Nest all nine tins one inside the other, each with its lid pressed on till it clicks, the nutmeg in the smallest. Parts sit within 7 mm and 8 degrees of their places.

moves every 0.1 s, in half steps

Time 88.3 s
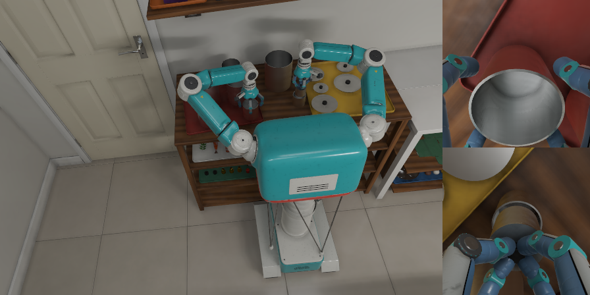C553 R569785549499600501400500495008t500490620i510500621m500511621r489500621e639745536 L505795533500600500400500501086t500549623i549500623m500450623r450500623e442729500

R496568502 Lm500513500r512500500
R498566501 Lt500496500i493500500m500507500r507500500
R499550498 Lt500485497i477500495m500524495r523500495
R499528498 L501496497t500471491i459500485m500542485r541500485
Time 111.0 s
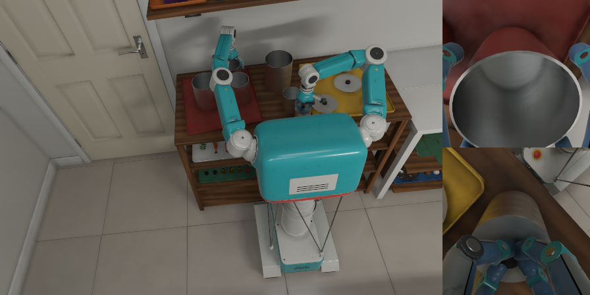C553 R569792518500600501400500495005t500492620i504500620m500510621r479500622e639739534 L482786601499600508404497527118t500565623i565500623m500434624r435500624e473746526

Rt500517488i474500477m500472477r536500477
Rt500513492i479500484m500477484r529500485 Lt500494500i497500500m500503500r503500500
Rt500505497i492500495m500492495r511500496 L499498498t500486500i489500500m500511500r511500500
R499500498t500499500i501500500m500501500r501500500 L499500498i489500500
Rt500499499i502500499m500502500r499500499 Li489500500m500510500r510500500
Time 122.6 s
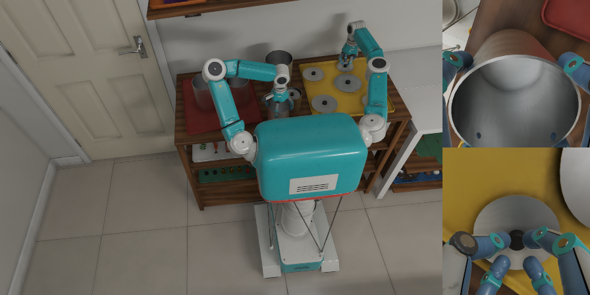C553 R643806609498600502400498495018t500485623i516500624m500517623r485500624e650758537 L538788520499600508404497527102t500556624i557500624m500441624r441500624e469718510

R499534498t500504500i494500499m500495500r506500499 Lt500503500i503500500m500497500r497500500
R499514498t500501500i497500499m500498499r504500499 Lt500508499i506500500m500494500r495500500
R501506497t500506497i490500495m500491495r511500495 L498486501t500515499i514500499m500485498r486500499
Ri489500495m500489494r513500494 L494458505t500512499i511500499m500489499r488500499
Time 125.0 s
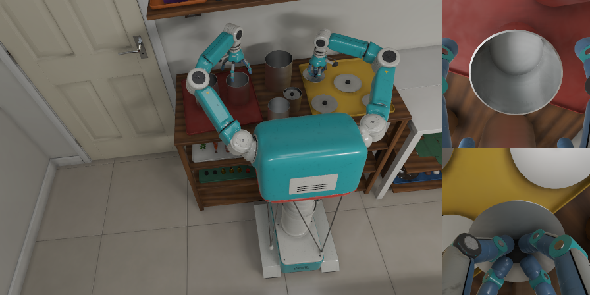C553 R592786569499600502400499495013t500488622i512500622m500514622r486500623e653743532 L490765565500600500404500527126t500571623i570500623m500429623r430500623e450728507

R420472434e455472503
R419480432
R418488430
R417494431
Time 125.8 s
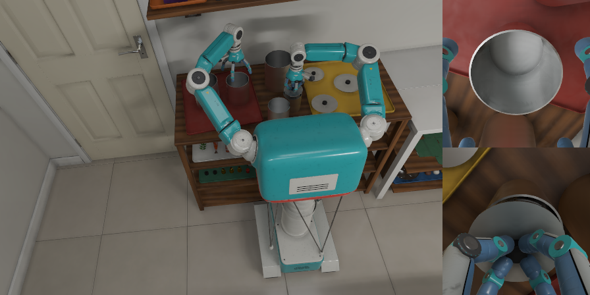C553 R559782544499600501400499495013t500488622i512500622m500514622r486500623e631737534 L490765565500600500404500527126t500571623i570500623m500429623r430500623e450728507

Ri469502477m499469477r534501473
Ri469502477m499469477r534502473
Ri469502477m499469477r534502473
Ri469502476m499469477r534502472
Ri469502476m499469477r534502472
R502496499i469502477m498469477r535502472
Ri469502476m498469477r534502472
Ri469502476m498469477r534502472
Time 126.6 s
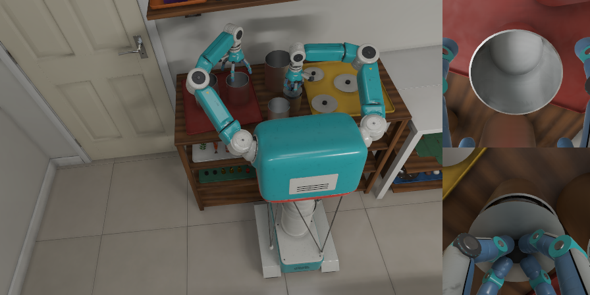C553 R559782544499600501400499495013t500488622i512500622m500514622r486500623e630737534 L490765565500600500404500527126t500571623i570500623m500429623r430500623e450728507

R500498500i469502476m498469477r534502472
Ri469502477m498469477r535502472
Ri469502477m498469477r535502472 L499498498
R500506496502500504500t499520487i469502476m498469477r535502472e508498498 L501514497
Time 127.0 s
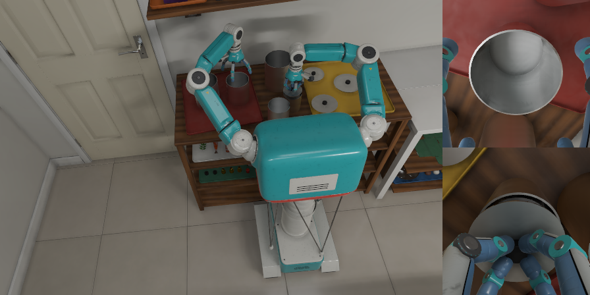C553 R559783544498600501400498495013t500488622i512500622m500514622r486500623e630737534 L490765565500600500404500527126t500571623i570500623m500429623r430500623e450728507

R502518495505500506500i469503476m498469477r535502472 L501534497
R505520496i469503477m498469477r535502472 L502554499e487516501
R501518497i469503477m498469477r535502472 L500564500e487516501
R499516498i469503476m498469477r535502471 L499554498e487518501
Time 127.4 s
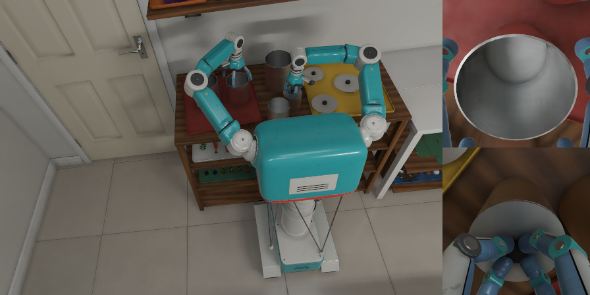C553 R559787543496600504400496495013t500488622i512500622m500514622r487500623e633738534 L490776565500600500404500527126t500571623i570500623m500429623r430500623e448731507

R499518498496500497500i469503476m498469477r535503471 L499538498
R499524498495500494500t499522484i466503472m498465472r538502466 L501518497
R499530498494498492500t499525481i464502467m498463467r540502461
R499530498495498494500t500528477i461500462m500460463r541500460 L500498500
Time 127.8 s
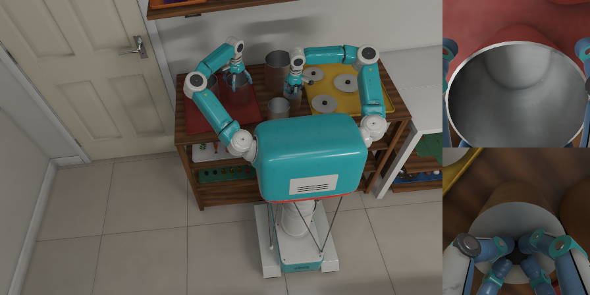C553 R559788543499600502400499495012t500488621i512500621m500514621r487500622e631739535 L490781564500600500404500527126t500571623i570500623m500429623r430500623e447733508

R500530500
R500520500m500461463r541500461
R500506500
R499496498
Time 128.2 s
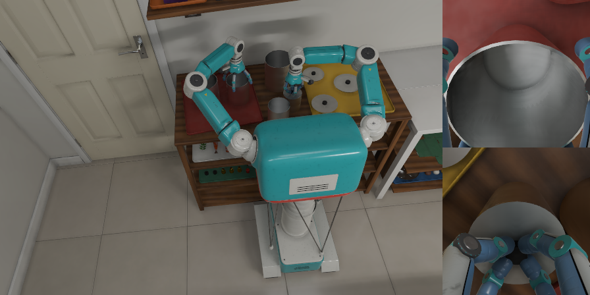C553 R559787543500600500400500494012t500489621i512500621m500514622r487500622e631739535 L490782565500600500404500527126t500571623i570500623m500429623r430500623e447733508

R499486498
R499470498
R499452498
R499432498
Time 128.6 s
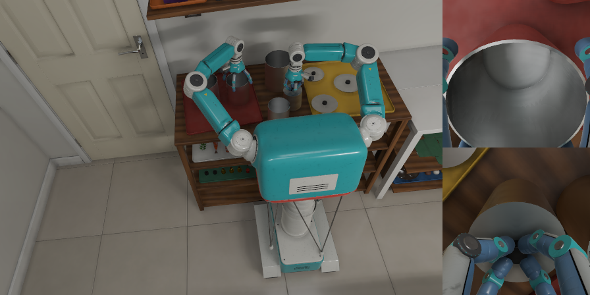C553 R559781544500600500400500494012t500489621i512500621m500514622r486500623e630737534 L490781565500600500404500527126t500571623i570500623m500429623r430500623e447733508

R499412498e491458480
R501398497e486450476
R500392496e482454475
R489404481e472456473
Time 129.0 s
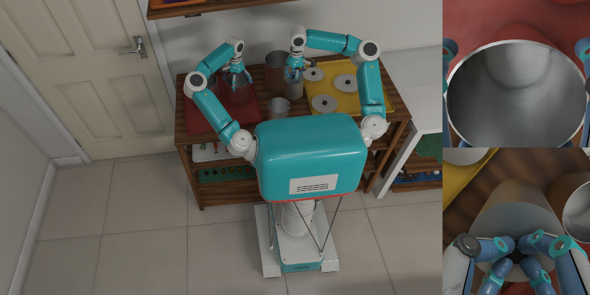C553 R559760543499600500400499494012t500489621i512500621m500514622r486500623e627727529 L490781565500600500404500527126t500571623i570500623m500429623r430500623e447733507

R473424462499502498500e465448463
R456454439e461452463
R445480422r541500459e456468472
R444496418e455482479
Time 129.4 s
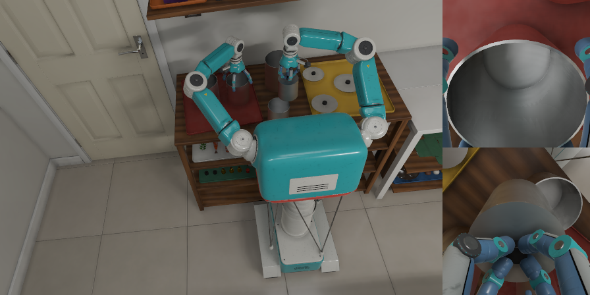C553 R548752529500600500400500495012t500489621i512500621m500514622r486500622e618718522 L490781565500600500404500527126t500571623i570500623m500429623r430500623e447733507

R448498427e457486478
R460500444
R475504461
R489504481
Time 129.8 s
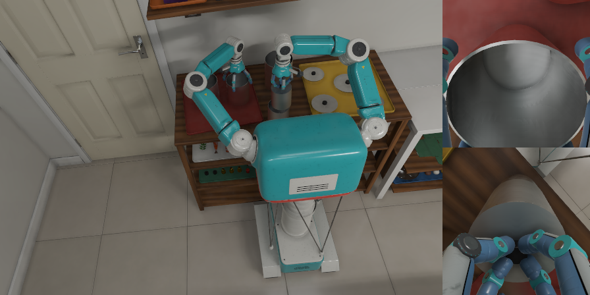C553 R540753519500600500400500495012t500489621i512500621m500514622r486500622e611716519 L490781565500600500404500527126t500571623i570500623m500429623r430500623e447733508

hold
R499496498
hold
hold
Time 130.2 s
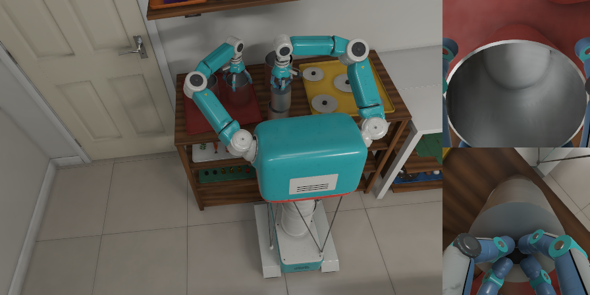C553 R540754519500600499400500495012t500489621i512500621m500514622r486500622e610716519 L490781565500600500404500527126t500571623i570500623m500429623r430500623e447733508

hold
hold
hold
R501500497503500501500 Lt500499500r501500500
R499520498507500506500 L499498498t500491500i491500500m500509500r510500500
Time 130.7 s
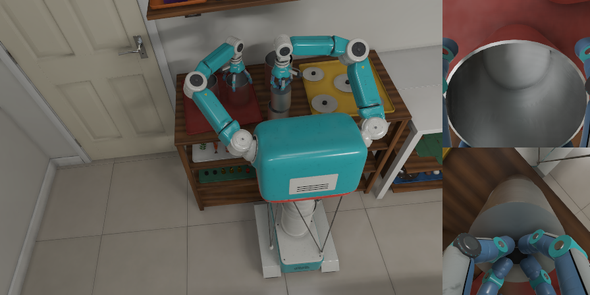C553 R540754519500600500400500495012t500489621i512500621m500514622r486500622e610716519 L490781565500600500404500527126t500571623i570500623m500429623r430500623e447733508

R499546498511500510500 L499500498t500488500i489500500m500511500r512500500
R499570498 Lt500489500i489500500m500511500r510500500
R499584498e507528523 Lt500494501i492500502m500508502r509500502
R498588501e501530522 Lt500481503i468500502m500533502r533500501
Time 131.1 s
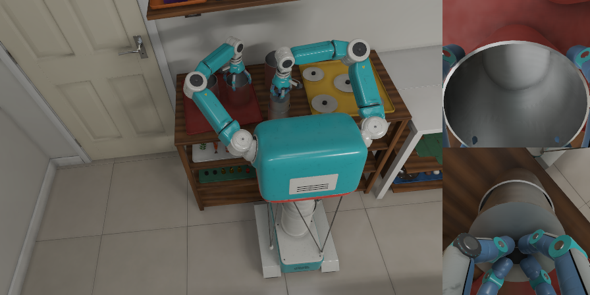C553 R540769519496600505400496495012t500489621i512500621m500514622r486500622e613721523 L490782565500600500404500527114t500563623i564500623m500435623r436500622e446733508

R500584500e499532522 L501496497t500466500i446500494m500555494r555500493
R499566498e498528519 Lt500460498i440500489m500561490r561500488
R499544498501498502500e499518512 L501496497
R501526497 L500484496i440500489r559500488
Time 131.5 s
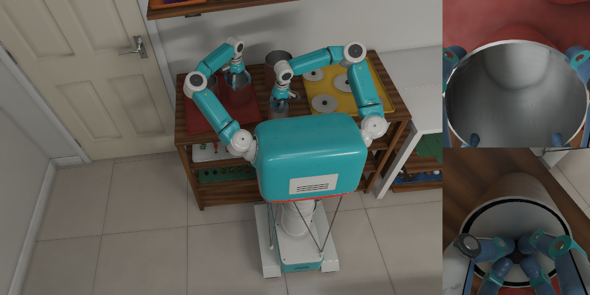C553 R539785520496600505400496495012t500489621i512500621m500514622r486500622e613726527 L490782565500600500404500527111t500562624i562500624m500438624r439500624e447733508

R501514497 L501470488
R501506497 L510466456
L517472419
L519478400e466480452
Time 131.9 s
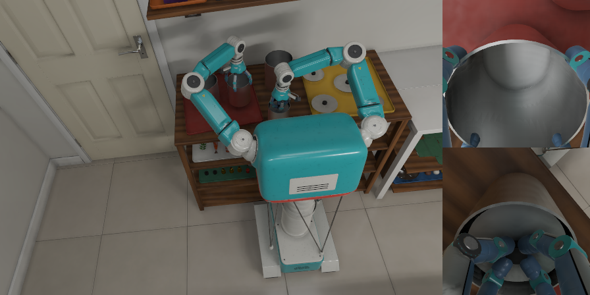C553 R539786520495600506400495495012t500489621i512500621m500514622r486500622e613727528 L491777558500600500404500527111t500562624i562500624m500438624r438500624e443730503

L520484398e470480450
L519490409e477486460
L514492431e482492471
L508492461
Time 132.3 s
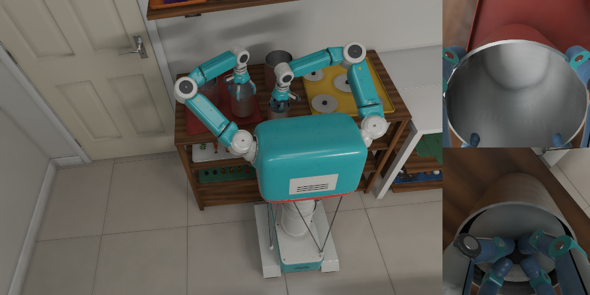C553 R539786520495600506400495495012t500489621i512500621m500514622r486500622e613727528 L495775537500600500404500527111t500562624i562500624m500438624r438500624e438727494

hold
hold
hold
R501502497t500521485i468500475m500467474r535500471
R501498497t500508496i487500494m500487494r514500493
